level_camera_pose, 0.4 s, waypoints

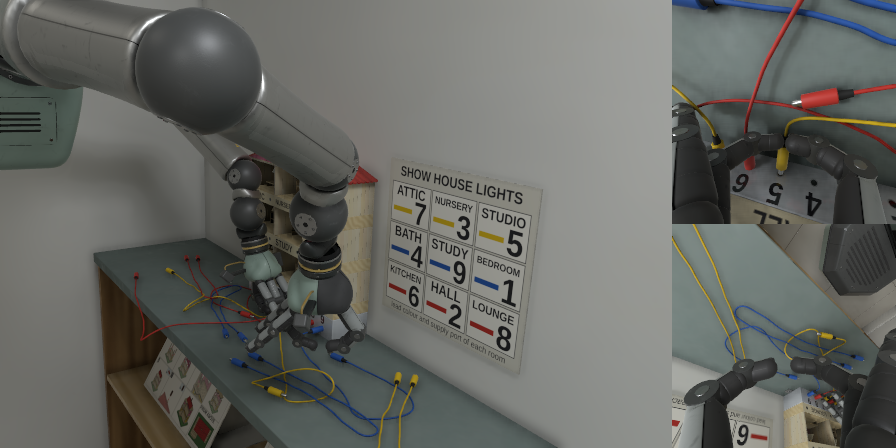R -6 411 834, 4 97 26, -98 -1 18, 12, tips 0 -16 129, 23 101 130, 0 14 131, -23 101 131. L -123 538 1253, 24 96 -11, -54 23 81, 1, tips 0 11 128, 23 -94 136, 0 -8 130, -23 -95 135. Base. Camera 542, 1 25 97, 100 -4 0
R499603459504597526402499518012t500500500i500500500m500500500r500500500 L469634563524596489446523581001t500500500i500500500m500500500r500500500 B500500500

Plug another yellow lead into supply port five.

Ri500501499r500501499 L470632564531595493448523582000t500496498i500503502m500505497r500504503
